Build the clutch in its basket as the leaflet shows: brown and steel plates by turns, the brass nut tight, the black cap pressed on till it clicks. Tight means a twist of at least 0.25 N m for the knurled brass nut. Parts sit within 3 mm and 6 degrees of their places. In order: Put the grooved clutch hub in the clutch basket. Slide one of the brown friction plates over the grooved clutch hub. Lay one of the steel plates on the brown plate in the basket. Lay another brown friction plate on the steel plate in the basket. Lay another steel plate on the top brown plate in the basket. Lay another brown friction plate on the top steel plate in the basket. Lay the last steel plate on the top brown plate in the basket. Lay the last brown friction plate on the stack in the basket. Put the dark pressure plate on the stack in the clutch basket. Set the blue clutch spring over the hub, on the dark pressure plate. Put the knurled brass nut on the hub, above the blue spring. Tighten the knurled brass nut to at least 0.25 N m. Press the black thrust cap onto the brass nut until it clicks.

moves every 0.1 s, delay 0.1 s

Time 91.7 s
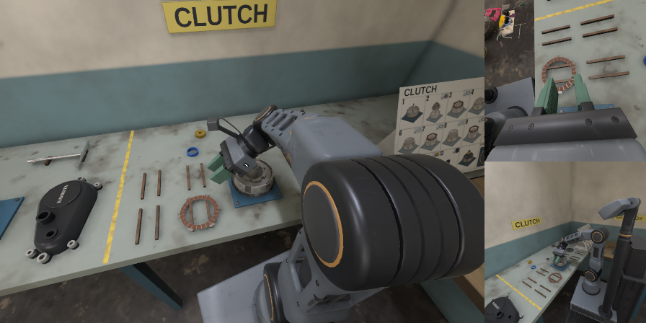C546 R476606339427563474469503595029e526539277 E477546

R465527495502488500500
R473523496502491501500
R481518497502494501500
R490512499
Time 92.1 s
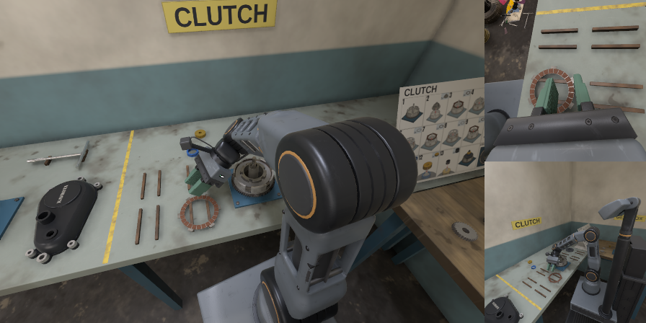C546 R463617337432564465454500589029e522540288 E477546

R495507500500499500500
R499504500
hold
hold
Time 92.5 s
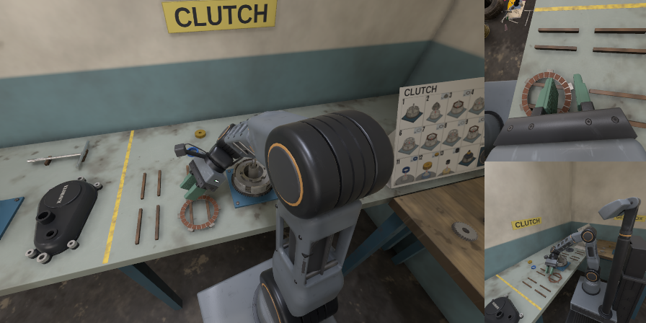C546 R461620337432564464453500588029e521541289 E477546

hold
hold
R500506500
R501512500
R501513500
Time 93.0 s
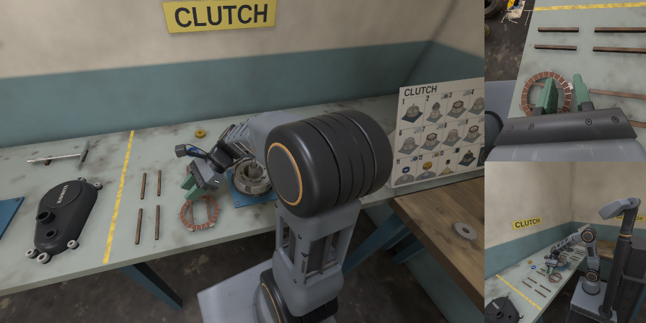C546 R461622337432564464453500588029e520541291 E477546

R501510500
R500508500
R500505500
R500502500
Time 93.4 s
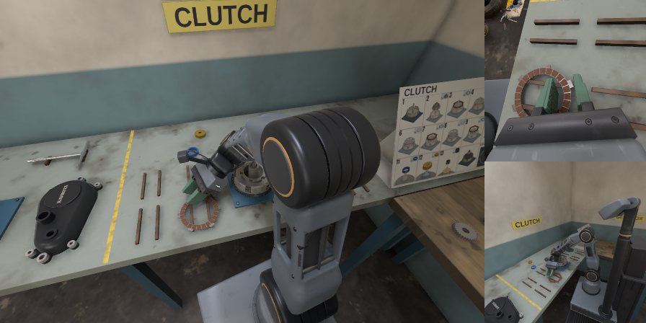C546 R461626337432564464453500588029e519542293 E477546

hold
R500500500500500500470
hold
hold
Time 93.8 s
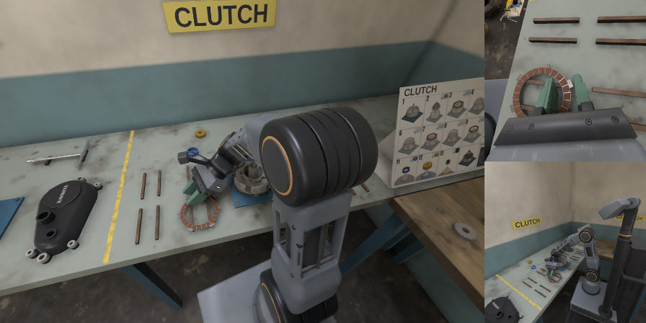C546 R461626337432564464453500588025e519542293 E477546

hold
hold
hold
hold
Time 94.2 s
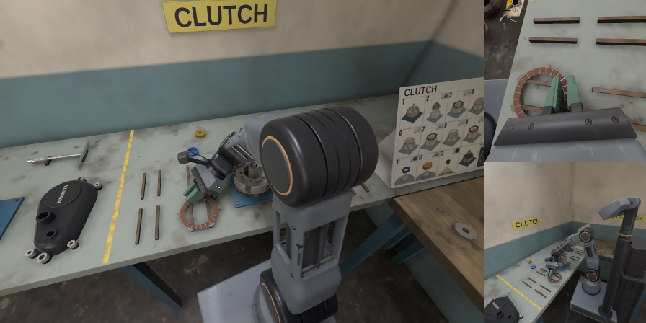C546 R461626337432564464453500588010e519542293 E477546

hold
R501491501500501500500
R504481503500503500500
R513473507501508500500
R520470512501512501500
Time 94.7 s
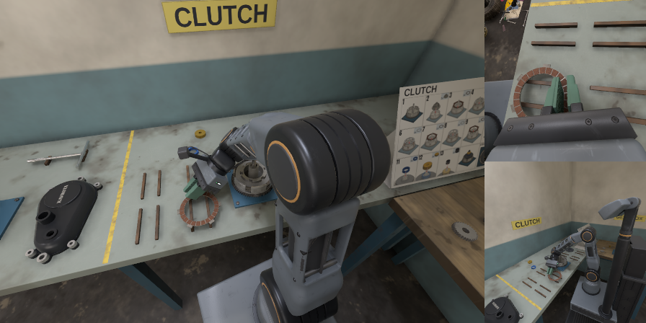C546 R464619338430564468458499591010e522540287 E477546

R526471515501516501500
R527473517501517500500
R528474517501518500500
R529475518501518500500
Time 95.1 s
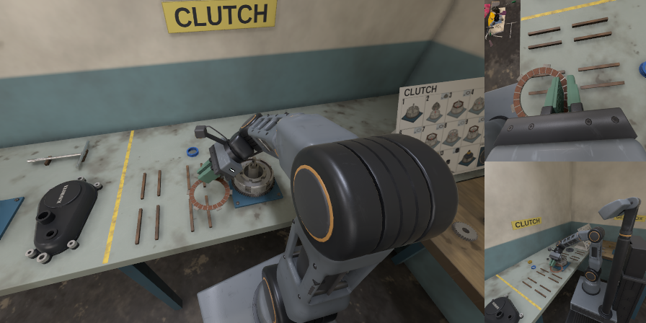C546 R475607345424564487481497598010e526539276 E477546

R529475517501518500500
R529476517501518500500
R529478518501518500500
R530481518501518500500
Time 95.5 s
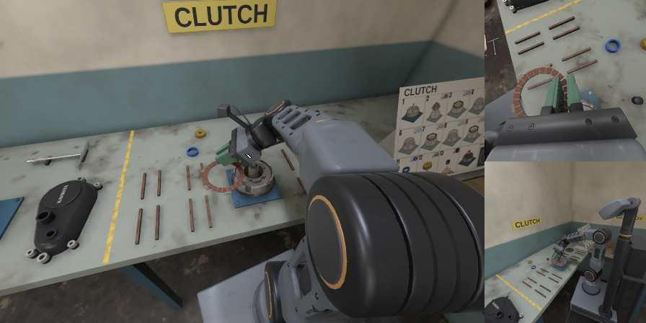C546 R488597352423563509508496600010e526540267 E477546

R530488518501517500500
R529495517501517499500
R526499516501516499500
R524502513501514499500
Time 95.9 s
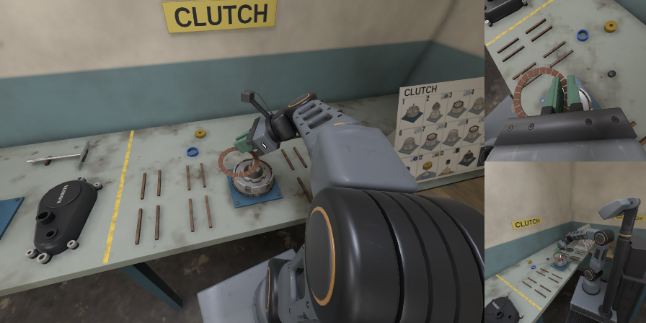C546 R500593359428563528532495595010e525540264 E477546

R519506510501511500500
R515511508501509500500
R514519508501509500500
R514525508500509499500
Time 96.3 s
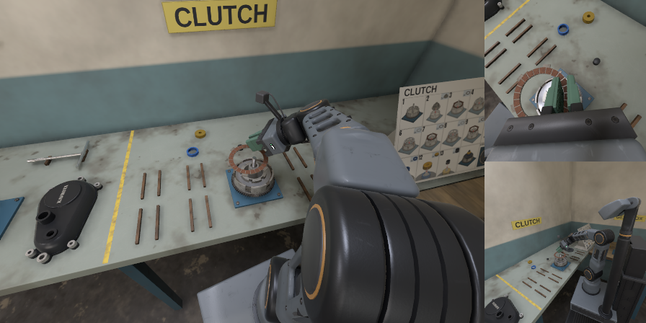C546 R508598364433563540546494588010e524540265 E477546

R512524506500507499500
R508520504500504500500
R504514502500502500500
R502508501
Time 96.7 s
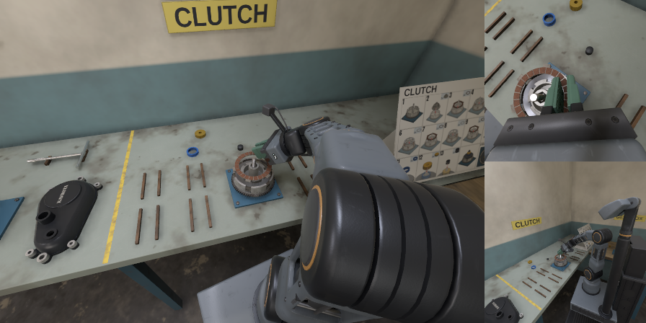C546 R512607366436563544553493585010e525540269 E477546

R500504499
R500502500
hold
R500500500
hold
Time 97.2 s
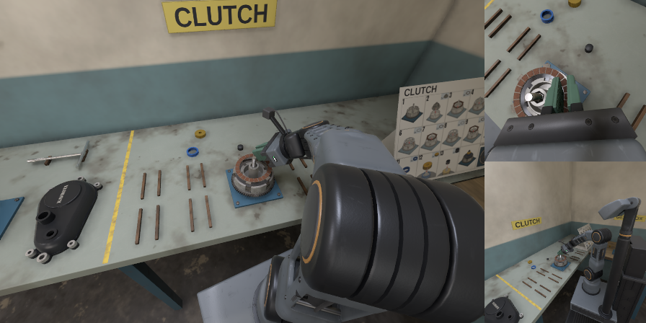C546 R512608365437563544553493585010e525540269 E477546

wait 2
R500503499
R500506499
R500506499
R500505500
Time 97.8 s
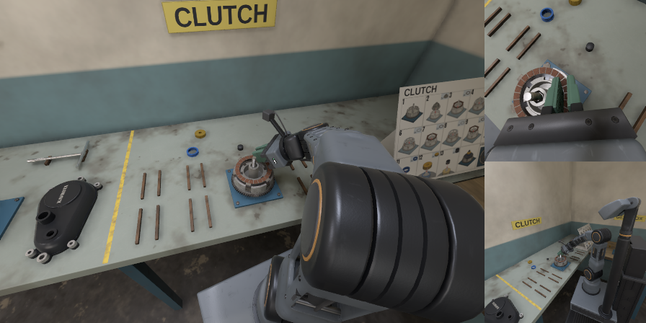C546 R512610365437563544553493585010e525539270 E477546

R500503500
R500502500
hold
hold
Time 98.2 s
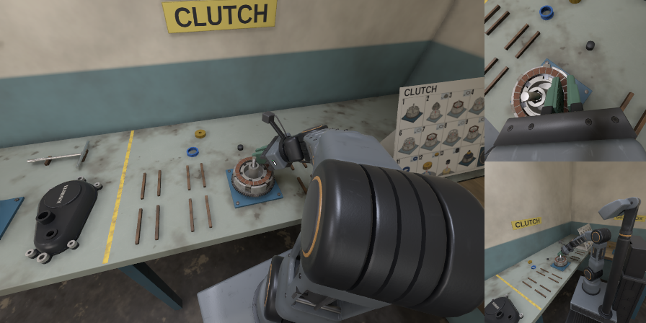C546 R512611365437563544553493585010e525539270 E477546

hold
hold
R501501500500500500513
hold
R500500500
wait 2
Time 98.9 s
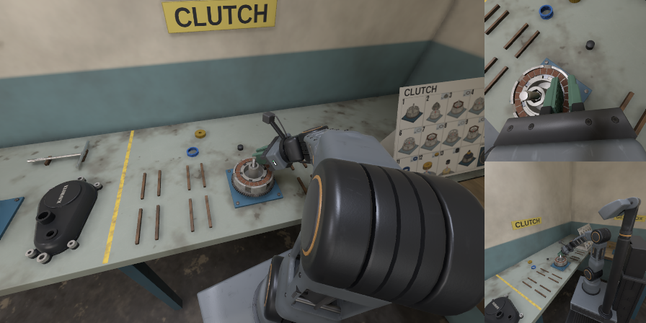C546 R512611365437563544553493585022e525539271 E477546

hold
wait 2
R500490500
R500477500
R502464501
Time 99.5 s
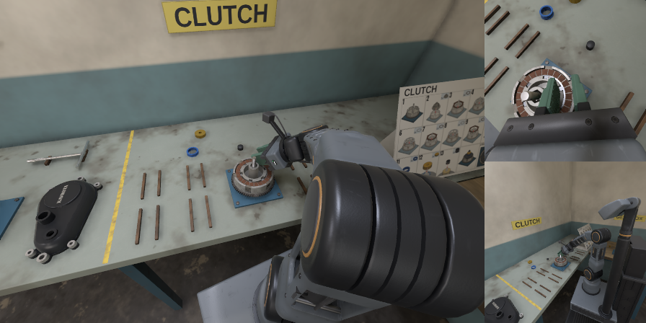C546 R512608365437563544553493585023e524540268 E477546

R504458502500501500540
R510462505500503500540
R517471509500506501540
R528486514500510501540
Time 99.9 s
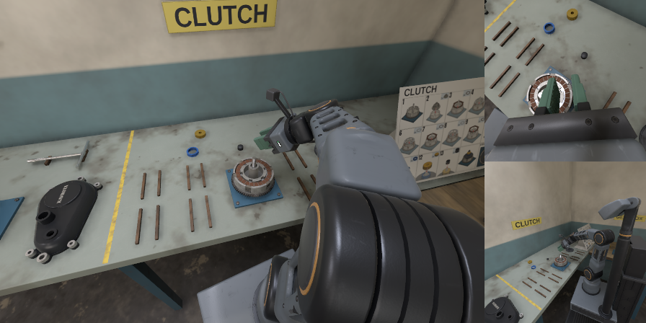C546 R515592366438563546555493583030e523540264 E477546

R537499517500513501533
R543512520500515502500
R546520521500517502500
R548523521500517502500
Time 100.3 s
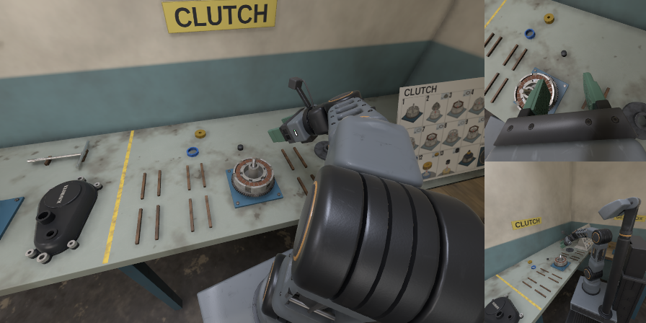C546 R531593374447562557570495571066e525539272 E477546

R549524521500517502500
R549524522500517502500
R549524522500518501500
R549524521500518501500
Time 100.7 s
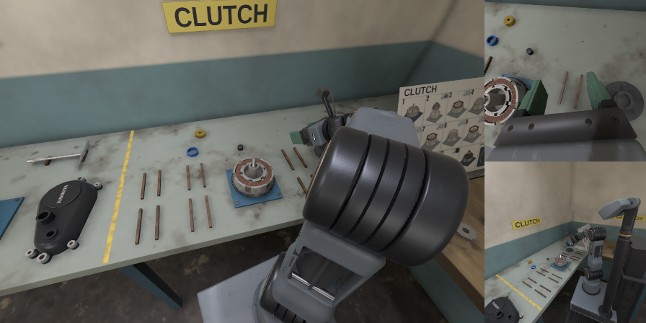C546 R552603383460561569586498551068e531540284 E477546

R548523520501517501500
R545522519501516501500
R541520518500515501500
R532517514500512501500
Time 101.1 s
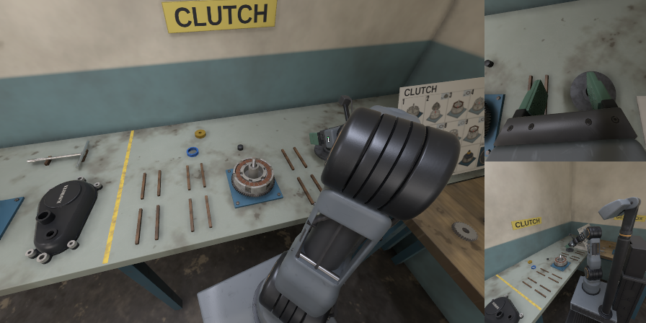C546 R572612391477559577596500529068e540543294 E477546

R521514509501508500500
R511510505501505500500
R505507502
R502504501
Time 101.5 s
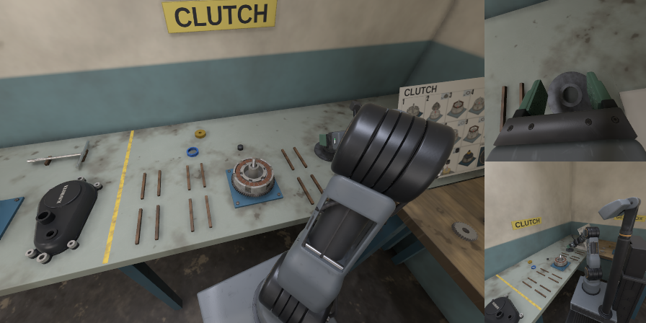C546 R580618395484559579598501519068e543545298 E477546

hold
R500501500
hold
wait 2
R500505500
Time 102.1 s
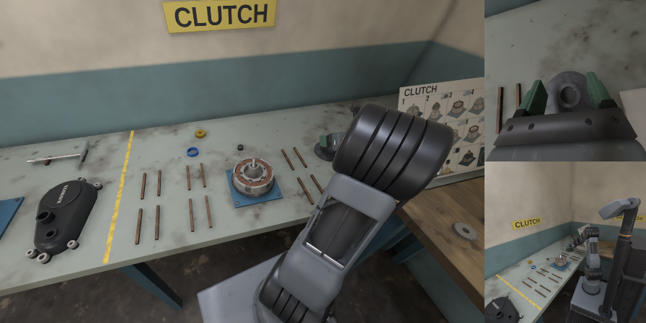C546 R580619395484559579598501519068e544545298 E477546

R500511499
R500513499
R500511499
R500507500
